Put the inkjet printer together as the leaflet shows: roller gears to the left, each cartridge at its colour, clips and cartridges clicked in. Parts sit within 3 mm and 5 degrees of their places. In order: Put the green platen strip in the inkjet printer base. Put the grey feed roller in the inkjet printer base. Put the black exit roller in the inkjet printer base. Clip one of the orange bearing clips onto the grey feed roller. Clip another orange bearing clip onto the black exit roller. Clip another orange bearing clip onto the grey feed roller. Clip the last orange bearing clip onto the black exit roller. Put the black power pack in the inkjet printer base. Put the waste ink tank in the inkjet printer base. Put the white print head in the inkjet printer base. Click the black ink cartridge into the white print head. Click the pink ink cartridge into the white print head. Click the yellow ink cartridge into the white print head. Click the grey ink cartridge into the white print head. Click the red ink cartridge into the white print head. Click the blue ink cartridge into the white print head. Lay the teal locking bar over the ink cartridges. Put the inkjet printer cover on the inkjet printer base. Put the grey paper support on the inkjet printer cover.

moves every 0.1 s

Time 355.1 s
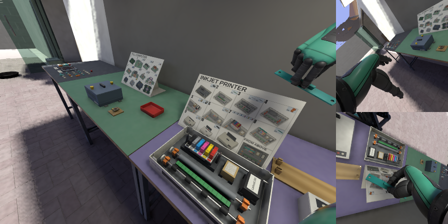C534 R594525331533588535414543474003t515537624i523555625m506556624r490543556l478542551e610495246 L369519301488594532531534411096t515512623i521394624m504394625r487393622l472396602e374544208

R447498500494493506500e495497517
R447498500494493505500
R446499500494493505500e494499522
R446500500494494506500
R447504501494494506500e492500525
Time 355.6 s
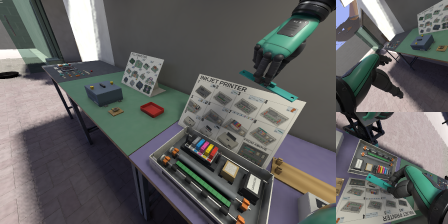C534 R566526331521594527414531460003t515537624i523555625m506556624r490543556l478542551e607493256 L369519301488594532530534411096t515512623i521394624m504394625r487393622l472396602e374544208

R448508501494493505500e491502527
R451516501493493505500e494508529
R455525500493493505500e496513530
R462535501493493505500e498516527
R470542501493493505500e500520526
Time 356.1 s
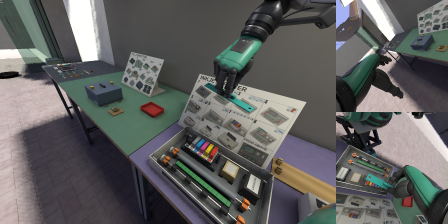C534 R545536331513597518418521447003t515537624i523555625m506556624r490543556l478542551e603497271 L369519301488594532530534411096t515512623i521394624m504394625r487393622l472396602e374544208

R480548501493493504500e502523523
R488551501493494504500
R494553501493494504500
R498553502493493504500
R500554501493493503500
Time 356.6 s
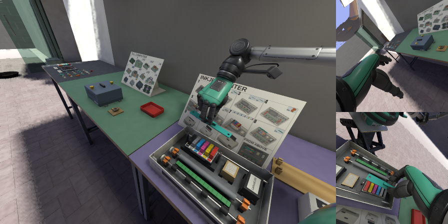C534 R538566331504600505425507434003t515537624i523555625m506556624r490543556l478542551e602506281 L369518301488594532530534411096t515512623i521394624m504394625r487393622l472396602e374544208

R501551501493494503500
R501541501495495502500
R501528501497497501500
R500514500
hold
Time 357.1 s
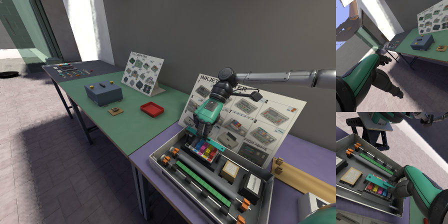C534 R538582331502600498429500430003t515537624i523555625m506556624r490543556l478542551e600512287 L369518301488594532530534411096t515512623i521394624m504394625r487393622l472396602e374544208

hold
hold
R500504498499499500500
R501508497498498500500
R501507498
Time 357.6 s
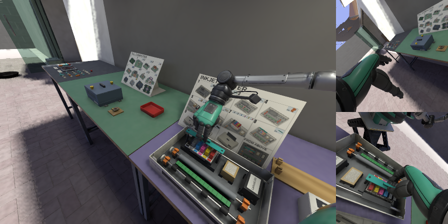C534 R538584330502600497430499429003t515537624i523555625m506556624r490543556l478542551e600513288 L369519301488594532530534411096t515512623i521394624m504394625r487393622l472396602e374544208

hold
hold
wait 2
R500499500499500499500
R500500500
R500501500
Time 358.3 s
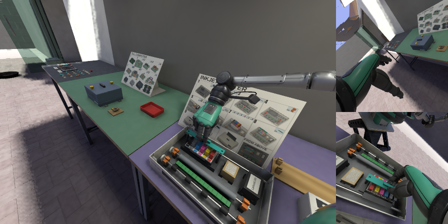C534 R538585330503600496430499429003t515537624i523555625m506556624r490543556l478542551e599513289 L369518301488594532530534411096t515512623i521394624m504394625r487393622l472396602e374544208

R500503500
R500504500
R500505499
R500505500
R500505500
